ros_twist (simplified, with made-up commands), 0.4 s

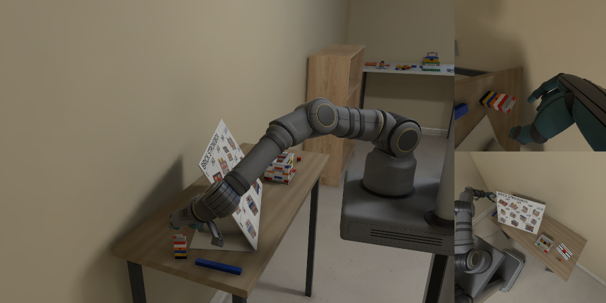R 546 307 121, 13 -65 -75, 98 20 0, 30, tips 12 10 104, 12 68 105, 6 37 62. Base. Camera 179 1063 654, 30 -88 -37, -95 -31 -3

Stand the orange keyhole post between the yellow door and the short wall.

twist: {linear: {x: 0.043, y: -0.002, z: -0.046}, angular: {x: -0.03, y: 0.00, z: 0.08}}
gripper: {position: 0.030}
thumb: {thumb_x: 0.000, thumb_y: 0.000, thumb_z: 0.000}
index: {index_x: 0.000, index_y: 0.000, index_z: 0.000}
middle: {middle_x: 0.000, middle_y: 0.000, middle_z: 0.000}
cmd_vel: {linear: {x: 0.000, y: 0.000}, angular: {z: 0.000}}
